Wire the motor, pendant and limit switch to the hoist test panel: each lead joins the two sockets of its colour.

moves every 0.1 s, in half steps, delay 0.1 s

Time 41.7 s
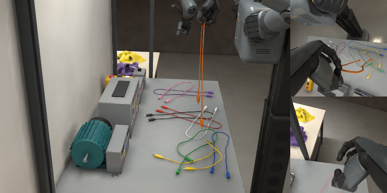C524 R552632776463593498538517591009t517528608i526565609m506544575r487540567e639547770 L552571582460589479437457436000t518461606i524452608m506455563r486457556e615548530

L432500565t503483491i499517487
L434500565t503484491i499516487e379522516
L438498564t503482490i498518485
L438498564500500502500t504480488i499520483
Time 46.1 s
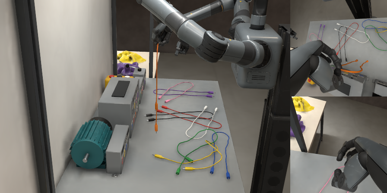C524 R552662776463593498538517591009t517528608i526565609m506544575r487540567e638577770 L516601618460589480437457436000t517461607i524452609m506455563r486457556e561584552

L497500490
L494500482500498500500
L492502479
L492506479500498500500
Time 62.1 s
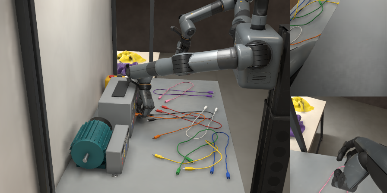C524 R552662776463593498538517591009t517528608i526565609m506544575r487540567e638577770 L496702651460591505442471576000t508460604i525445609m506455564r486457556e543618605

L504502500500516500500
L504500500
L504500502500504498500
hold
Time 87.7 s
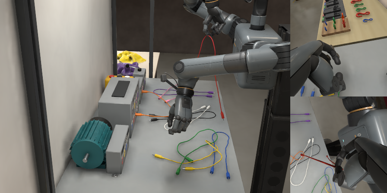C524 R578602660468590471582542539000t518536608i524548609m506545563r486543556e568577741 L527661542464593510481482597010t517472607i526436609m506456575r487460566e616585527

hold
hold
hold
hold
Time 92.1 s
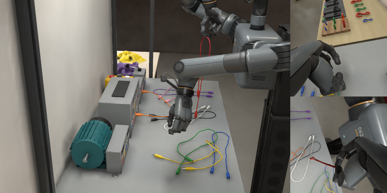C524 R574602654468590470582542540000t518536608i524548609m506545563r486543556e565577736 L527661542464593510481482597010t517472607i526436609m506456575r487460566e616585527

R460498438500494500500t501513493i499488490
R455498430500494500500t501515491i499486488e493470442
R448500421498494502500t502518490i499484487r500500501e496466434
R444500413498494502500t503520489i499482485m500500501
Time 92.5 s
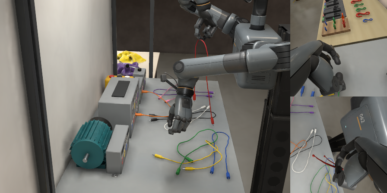C524 R563602637470590469580541544000t518536608i524549609m506545562r486543555e561571720 L527661542464593510481482597010t517472607i526436609m506456575r487460566e616584527

R437500404498494502500t503522487i499481483
R432500396498494502500t503523485i498479481
R429500392498492502500
R432502396500492500500t503523485e521492381
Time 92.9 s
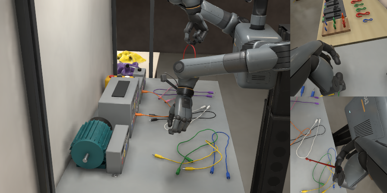C524 R551602618471590468578541547000t518536609i524549610m506545563r486543556e560571703 L527661542464593510481482597010t517472607i526436609m506456575r487460566e616584527

R435506412500492502500e534486390
R448506437e532492417
R473502470496498502500e516498460
hold
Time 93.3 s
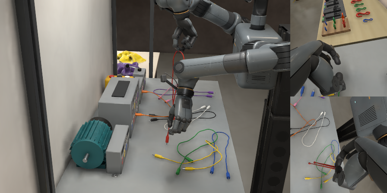C524 R538604600473591467576541551000t518536609i524549610m506545563r486543556e566569678 L527661542464593510481482597010t517472607i526436609m506456575r487460566e616584527

Rt503522486i499481482
Rt502518489i499484486m500500499r500500499
Rt501513493i499487490m500500498
Rt501512493i499489491m500500499
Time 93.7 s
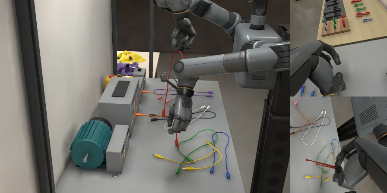C524 R538604601472590466576542550000t518536609i524549610m506545563r486543556e566569678 L527661542464593510481482597010t517472607i526436609m506456575r487460566e616584527

hold
R500500500m500500501r500500501
hold
hold
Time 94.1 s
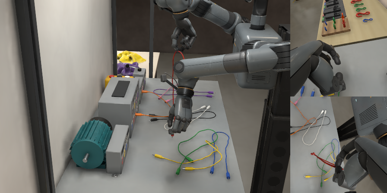C524 R538604600472590466576542550000t518536609i524549610m506545562r486543556e566569678 L527661542464593510481482597010t517472607i526436609m506456575r487460566e616584527

hold
hold
hold
hold
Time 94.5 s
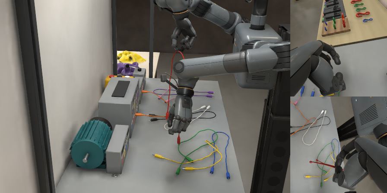C524 R538604600472590466576542550000t518536609i524549610m506545563r486543556e566569678 L527661542464593510481482597010t517472607i526436609m506456575r487460566e616584527

hold
hold
R500500498
hold
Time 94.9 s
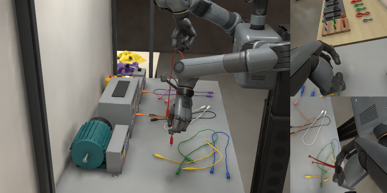C524 R538604600472590466576542550000t518536609i524549610m506545563r486543556e566569678 L527661542464593510481482597010t517472607i526436609m506456575r487460566e616584527

hold
hold
hold
hold
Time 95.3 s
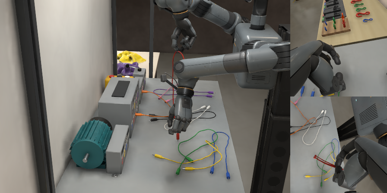C524 R538604600472590466576542550000t518536609i524549610m506545563r486543556e566569678 L527661542464593510481482597010t517472607i526436609m506456575r487460566e616584527

R500498502
R500498504
hold
hold
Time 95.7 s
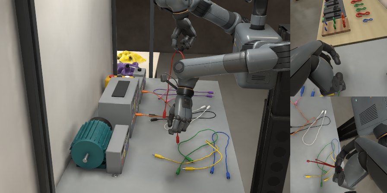C524 R538604600472590466576542550000t518536609i524549610m506545563r486543556e566569678 L527661542464593510481482597010t517472607i526436609m506456575r487460566e616584527

R500500500
hold
hold
hold
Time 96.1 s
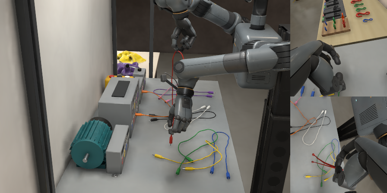C524 R538604600472590466576542550000t518536609i524549610m506545563r486543556e566569678 L527661542464593510481482597010t517472607i526436609m506456575r487460566e616584527

hold
hold
hold
hold
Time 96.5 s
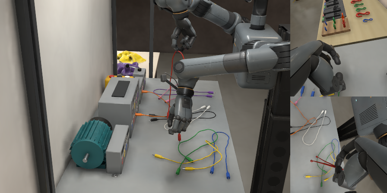C524 R538604600472590466576542550000t518536609i524549610m506545563r486543556e566569678 L527661542464593510481482597010t517472607i526436609m506456575r487460566e616584527

hold
hold
hold
hold
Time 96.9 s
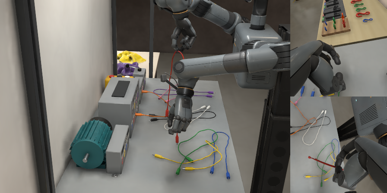C524 R538604600472590466576542550000t518536609i524549610m506545563r486543556e566569678 L527661542464593510481482597010t517472607i526436609m506456575r487460566e616584527

hold
hold
hold
hold
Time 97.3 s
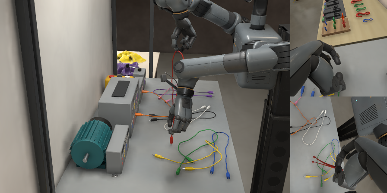C524 R538604600472590466576542550000t518536609i524549610m506545563r486543556e566569678 L527661542464593510481482597010t517472607i526436609m506456575r487460566e616584527

hold
hold
hold
hold
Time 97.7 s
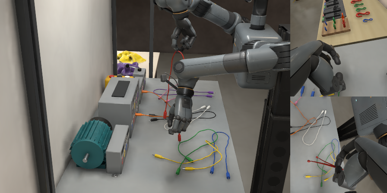C524 R538604600472590466576542550000t518536609i524549610m506545563r486543556e566569678 L527661542464593510481482597010t517472607i526436609m506456575r487460566e616584527

hold
hold
hold
hold
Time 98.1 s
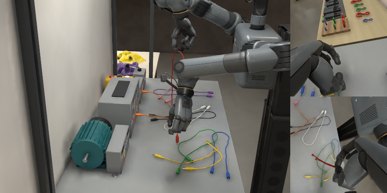C524 R538604600472590466576542550000t518536609i524549610m506545563r486543556e566569678 L527661542464593510481482597010t517472607i526436609m506456575r487460566e616584527

hold
hold
hold
hold
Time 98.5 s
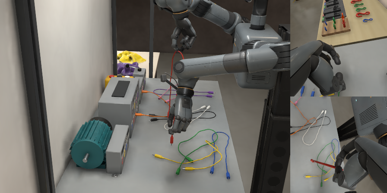C524 R538604600472590466576542550000t518536609i524549610m506545563r486543556e566569678 L527661542464593510481482597010t517472607i526436609m506456575r487460566e616584527

hold
hold
hold
hold
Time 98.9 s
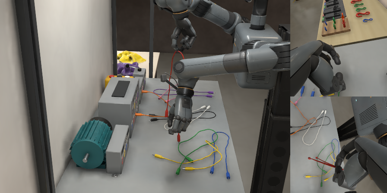C524 R538604600472590466576542550000t518536609i524549610m506545563r486543556e566569678 L527661542464593510481482597010t517472607i526436609m506456575r487460566e616584527

hold
hold
hold
hold
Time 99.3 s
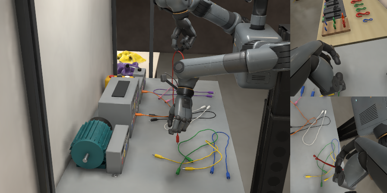C524 R538604600472590466576542550000t518536609i524549610m506545563r486543556e566569678 L527661542464593510481482597010t517472607i526436609m506456575r487460566e616584527

hold
hold
hold
hold
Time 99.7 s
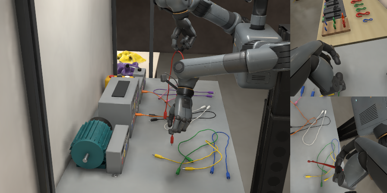C524 R538604600472590466576542550000t518536609i524549610m506545563r486543556e566569678 L527661542464593510481482597010t517472607i526436609m506456575r487460566e616584527

hold
hold
hold
hold
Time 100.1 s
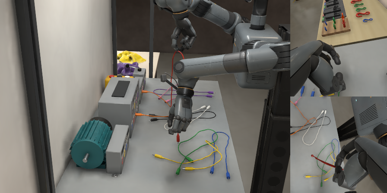C524 R538604600472590466576542550000t518536609i524549610m506545563r486543556e566569678 L527661542464593510481482597010t517472607i526436609m506456575r487460566e616584527

hold
hold
hold
hold
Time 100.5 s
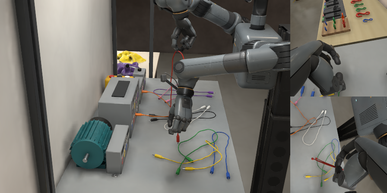C524 R538604600472590466576542550000t518536609i524549610m506545563r486543556e566569678 L527661542464593510481482597010t517472607i526436609m506456575r487460566e616584527

hold
hold
hold
hold
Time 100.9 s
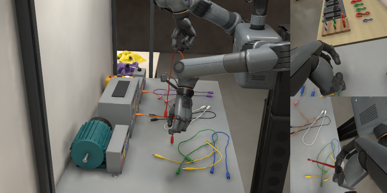C524 R538604600472590466576542550000t518536609i524549610m506545563r486543556e566569678 L527661542464593510481482597010t517472607i526436609m506456575r487460566e616584527

hold
hold
hold
hold
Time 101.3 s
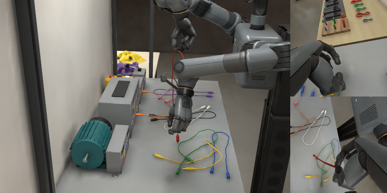C524 R538604600472590466576542550000t518536609i524549610m506545563r486543556e566569678 L527661542464593510481482597010t517472607i526436609m506456575r487460566e616584527

hold
hold
hold
hold
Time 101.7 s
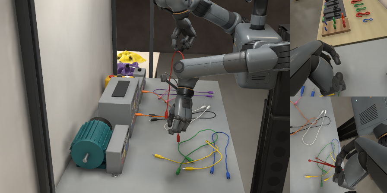C524 R538604600472590466576542550000t518536609i524549610m506545563r486543556e566569678 L527661542464593510481482597010t517472607i526436609m506456575r487460566e616584527

hold
hold
hold
hold
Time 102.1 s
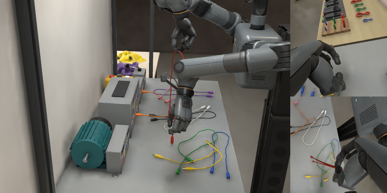C524 R538604600472590466576542550000t518536609i524549610m506545563r486543556e566569678 L527661542464593510481482597010t517472607i526436609m506456575r487460566e616584527

hold
hold
hold
hold
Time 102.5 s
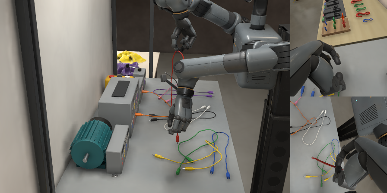C524 R538604600472590466576542550000t518536609i524549610m506545563r486543556e566569678 L527661542464593510481482597010t517472607i526436609m506456575r487460566e616584527

hold
hold
hold
hold
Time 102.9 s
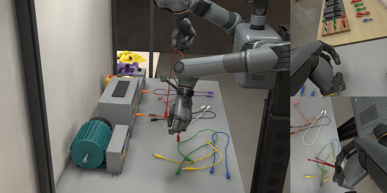C524 R538604600472590466576542550000t518536609i524549610m506545563r486543556e566569678 L527661542464593510481482597010t517472607i526436609m506456575r487460566e616584527

hold
hold
hold
hold
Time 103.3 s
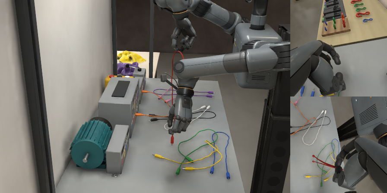C524 R538604600472590466576542550000t518536609i524549610m506545563r486543556e566569678 L527661542464593510481482597010t517472607i526436609m506456575r487460566e616584527

hold
hold
hold
hold
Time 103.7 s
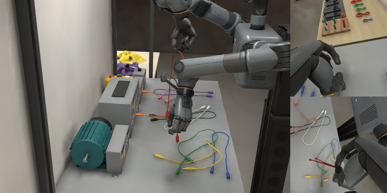C524 R538604600472590466576542550000t518536609i524549610m506545563r486543556e566569678 L527661542464593510481482597010t517472607i526436609m506456575r487460566e616584527

hold
hold
hold
hold
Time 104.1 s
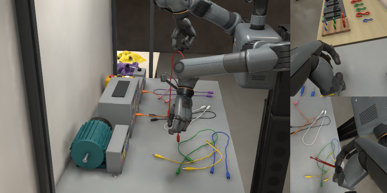C524 R538604600472590466576542550000t518536609i524549610m506545563r486543556e566569678 L527661542464593510481482597010t517472607i526436609m506456575r487460566e616584527

hold
hold
hold
hold
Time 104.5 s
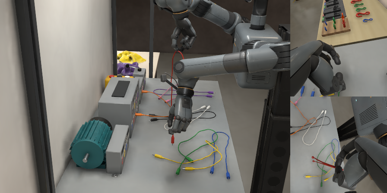C524 R538604600472590466576542550000t518536609i524549610m506545563r486543556e566569678 L527661542464593510481482597010t517472607i526436609m506456575r487460566e616584527

hold
hold
hold
hold
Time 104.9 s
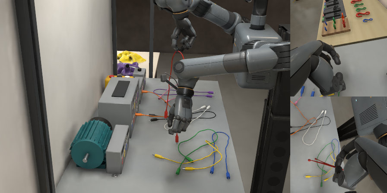C524 R538604600472590466576542550000t518536609i524549610m506545563r486543556e566569678 L527661542464593510481482597010t517472607i526436609m506456575r487460566e616584527

hold
hold
hold
hold
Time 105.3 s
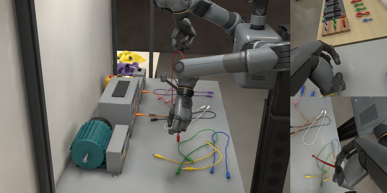C524 R538604600472590466576542550000t518536609i524549610m506545563r486543556e566569678 L527661542464593510481482597010t517472607i526436609m506456575r487460566e616584527

hold
hold
hold
hold
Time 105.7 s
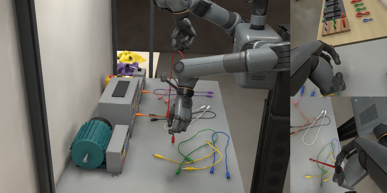C524 R538604600472590466576542550000t518536609i524549610m506545563r486543556e566569678 L527661542464593510481482597010t517472607i526436609m506456575r487460566e616584527

hold
hold
hold
hold
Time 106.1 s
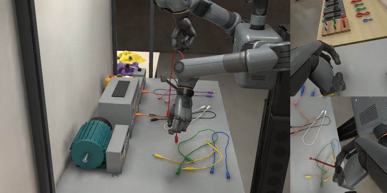C524 R538604600472590466576542550000t518536609i524549610m506545563r486543556e566569678 L527661542464593510481482597010t517472607i526436609m506456575r487460566e616584527

hold
hold
hold
hold
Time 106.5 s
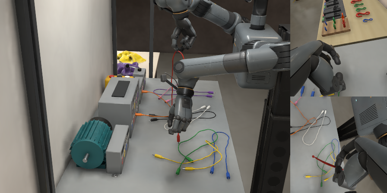C524 R538604600472590466576542550000t518536609i524549610m506545563r486543556e566569678 L527661542464593510481482597010t517472607i526436609m506456575r487460566e616584527

hold
hold
hold
hold
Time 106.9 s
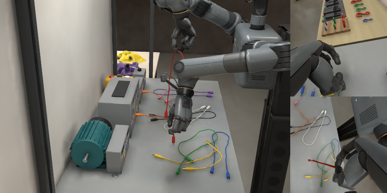C524 R538604600472590466576542550000t518536609i524549610m506545563r486543556e566569678 L527661542464593510481482597010t517472607i526436609m506456575r487460566e616584527

hold
hold
hold
hold
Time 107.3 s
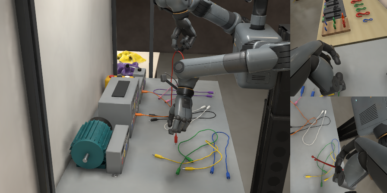C524 R538604600472590466576542550000t518536609i524549610m506545563r486543556e566569678 L527661542464593510481482597010t517472607i526436609m506456575r487460566e616584527

hold
hold
hold
hold
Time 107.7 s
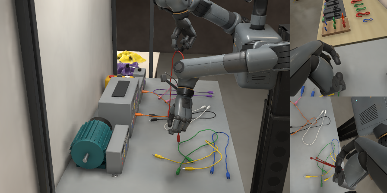C524 R538604600472590466576542550000t518536609i524549610m506545563r486543556e566569678 L527661542464593510481482597010t517472607i526436609m506456575r487460566e616584527

hold
hold
hold
hold
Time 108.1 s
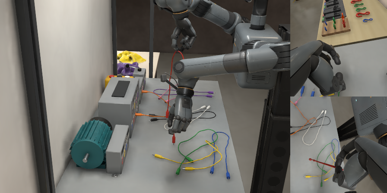C524 R538604600472590466576542550000t518536609i524549610m506545563r486543556e566569678 L527661542464593510481482597010t517472607i526436609m506456575r487460566e616584527

hold
hold
hold
hold
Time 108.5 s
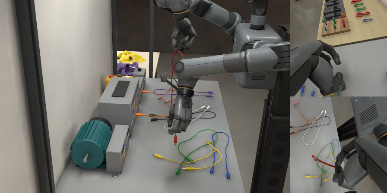C524 R538604600472590466576542550000t518536609i524549610m506545563r486543556e566569678 L527661542464593510481482597010t517472607i526436609m506456575r487460566e616584527

hold
hold
hold
hold
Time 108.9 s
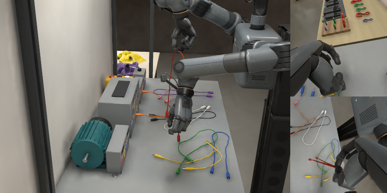C524 R538604600472590466576542550000t518536609i524549610m506545563r486543556e566569678 L527661542464593510481482597010t517472607i526436609m506456575r487460566e616584527

hold
hold
hold
hold
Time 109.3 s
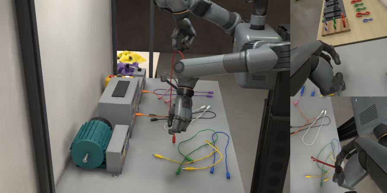C524 R538604600472590466576542550000t518536609i524549610m506545563r486543556e566569678 L527661542464593510481482597010t517472607i526436609m506456575r487460566e616584527

hold
hold
hold
hold
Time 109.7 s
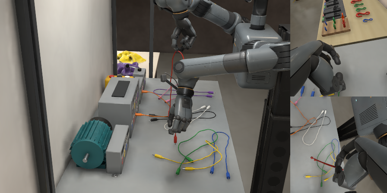C524 R538604600472590466576542550000t518536609i524549610m506545563r486543556e566569678 L527661542464593510481482597010t517472607i526436609m506456575r487460566e616584527

hold
hold
hold
hold
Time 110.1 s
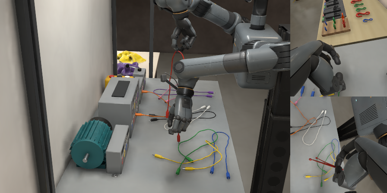C524 R538604600472590466576542550000t518536609i524549610m506545563r486543556e566569678 L527661542464593510481482597010t517472607i526436609m506456575r487460566e616584527

hold
hold
hold
hold
